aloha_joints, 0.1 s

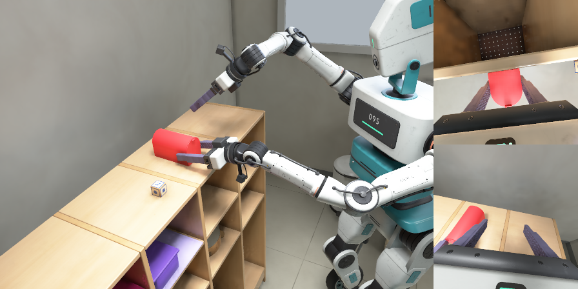R joints 135 26 -118 78 -99 88 83, 636 -295 149, 57 -50 -65, -66 -75 0, 104. L joints 74 -1 -57 56 60 -29 -3, 726 -172 34, 64 -73 -22, 75 66 0, 75. Torso joints 367. Camera 869 799 639, -21 -83 -52, -96 29 -8
[1.288, -0.018, -0.987, 0.978, 1.042, -0.512, -0.056, 0.59, 2.348, 0.448, -2.065, 1.357, -1.736, 1.540, 1.456, 0.81, 0.367]

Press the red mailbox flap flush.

[1.314, -0.006, -0.949, 0.867, 1.325, -0.532, -0.369, 0.51, 2.347, 0.448, -2.065, 1.356, -1.736, 1.540, 1.455, 0.81, 0.367]
